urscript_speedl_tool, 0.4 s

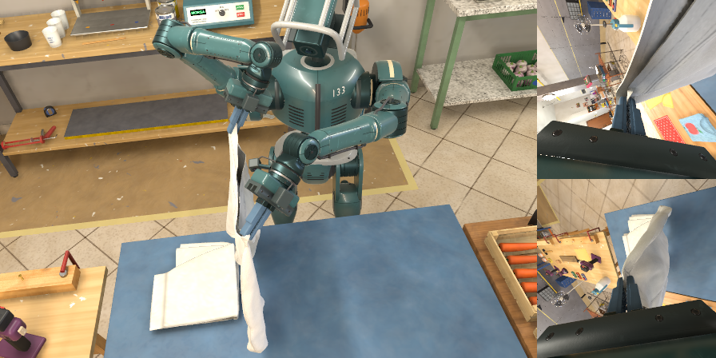R -137 739 905, -47 85 -25, 85 51 12, 4. L -88 743 573, -56 47 -68, 57 82 9, 3. Base. Camera 1289, -4 72 70, 100 6 0

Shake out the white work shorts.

speedl(in_tool([-0.003, -0.001, 0.005, 0.00, 0.06, 0.06]), a=5) # right
rq_move(242) # right
speedl(in_tool([0.014, -0.022, 0.028, 0.02, 0.04, 0.04]), a=5) # left
rq_move(245) # left
set_base([0.000, 0.000, 0.000])
